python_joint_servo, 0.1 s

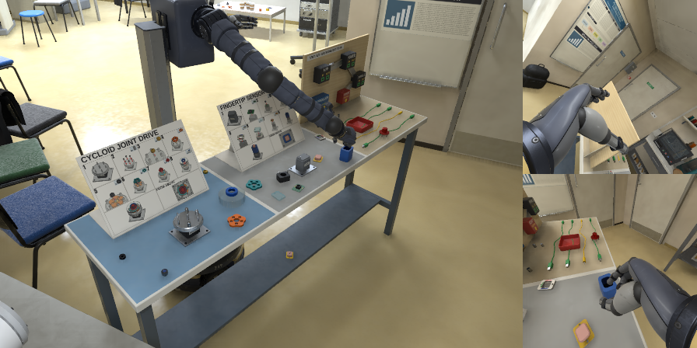R joints 18 69 -51 55 -17 31 131, 484 -554 113, 20 55 -81, 94 -34 0, 17, tips 15 24 125, 15 69 125, 7 44 74, -10 40 66, -21 39 60. L joints -10 32 8 138 58 -36 70, 461 168 465, 35 -93 -7, -94 -35 -6, 96, tips 15 12 123, 21 -106 124, 4 -106 125, -13 -107 122, -28 -104 102. Torso joints 936. Base. Camera -653 -1648 963, 46 69 -56, 84 -55 1
right.servo_j([0.306, 1.198, -0.896, 0.965, -0.294, 0.540, 2.294])
right.gripper.move(0.017)
right.move_thumb(0.015, 0.024, 0.125)
right.move_index(0.015, 0.069, 0.125)
right.move_middle(0.007, 0.044, 0.074)
right.move_ring(-0.010, 0.040, 0.066)
right.move_little(-0.021, 0.039, 0.060)
left.servo_j([-0.171, 0.558, 0.141, 2.404, 1.017, -0.632, 1.225])
left.gripper.move(0.096)
left.move_thumb(0.015, 0.012, 0.123)
left.move_index(0.021, -0.106, 0.124)
left.move_middle(0.004, -0.106, 0.125)
left.move_ring(-0.013, -0.107, 0.122)
left.move_little(-0.028, -0.104, 0.102)
torso.move(0.936)
base.move(0.000, 0.000, 0.000)

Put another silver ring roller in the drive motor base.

right.servo_j([0.304, 1.199, -0.894, 0.964, -0.292, 0.542, 2.292])
right.move_thumb(0.015, 0.025, 0.125)
right.move_ring(-0.010, 0.041, 0.066)
left.servo_j([-0.171, 0.557, 0.141, 2.405, 1.015, -0.633, 1.226])
base.move(0.007, 0.000, 0.084)
